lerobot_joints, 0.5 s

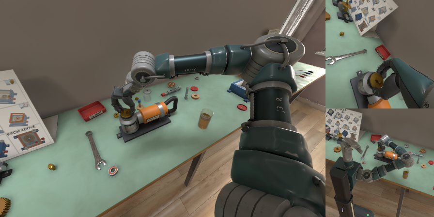R joints 123 52 -115 116 -89 50 -150, 513 -91 997, 0 -1 -100, 81 59 -1, 43, tips 14 18 124, 24 75 125, 6 75 125, -9 41 60, -21 40 54. Torso joints 608. Base. Head -30 42. Camera 126 -45 1336, 64 -37 -67, -50 -87 0
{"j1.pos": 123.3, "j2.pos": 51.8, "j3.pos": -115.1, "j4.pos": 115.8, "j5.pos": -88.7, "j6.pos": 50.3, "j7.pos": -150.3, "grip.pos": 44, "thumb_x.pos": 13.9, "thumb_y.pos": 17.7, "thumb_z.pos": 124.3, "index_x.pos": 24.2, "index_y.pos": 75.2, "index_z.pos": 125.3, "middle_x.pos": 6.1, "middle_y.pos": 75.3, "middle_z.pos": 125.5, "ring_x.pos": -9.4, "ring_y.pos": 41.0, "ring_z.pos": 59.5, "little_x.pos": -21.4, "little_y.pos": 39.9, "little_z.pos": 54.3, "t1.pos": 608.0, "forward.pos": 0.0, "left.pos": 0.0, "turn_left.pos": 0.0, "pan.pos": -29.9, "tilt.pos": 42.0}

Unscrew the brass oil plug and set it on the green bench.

{"j1.pos": 121.6, "j2.pos": 52.8, "j3.pos": -113.8, "j4.pos": 114.5, "j5.pos": -84.4, "j6.pos": 49.3, "j7.pos": -159.6, "grip.pos": 29, "thumb_x.pos": 15.9, "thumb_y.pos": 23.6, "thumb_z.pos": 124.3, "index_x.pos": 23.4, "index_y.pos": 71.3, "index_z.pos": 125.1, "middle_x.pos": 6.2, "middle_y.pos": 71.4, "middle_z.pos": 124.9, "ring_x.pos": -9.5, "ring_y.pos": 41.1, "ring_z.pos": 59.4, "little_x.pos": -20.8, "little_y.pos": 39.7, "little_z.pos": 53.8, "t1.pos": 607.9, "forward.pos": -0.2, "left.pos": -0.2, "turn_left.pos": 0.0, "pan.pos": -29.9, "tilt.pos": 42.0}
